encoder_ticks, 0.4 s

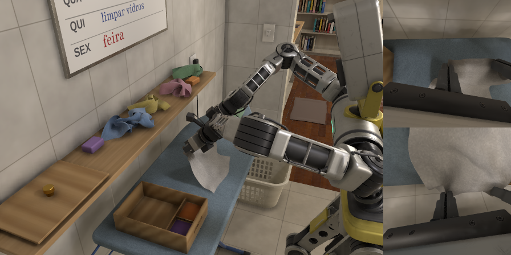R joints 115 29 -123 103 -119 46 -103, 572 -85 1007, 67 17 -72, -25 97 0, 3. L joints 116 22 -125 97 -114 39 -107, 580 38 1007, 65 -25 -72, -36 -93 0, 2. Torso joints 406. Base. Camera 236 941 1653, 30 -81 -50, -94 -33 -2
3358,2380,653,3221,696,2571,876,3,3369,2293,627,3155,751,2490,829,2,406,0,0,2048

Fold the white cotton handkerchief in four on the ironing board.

3367,2381,655,3215,714,2576,859,5,3377,2293,628,3147,772,2495,809,0,406,0,0,2048
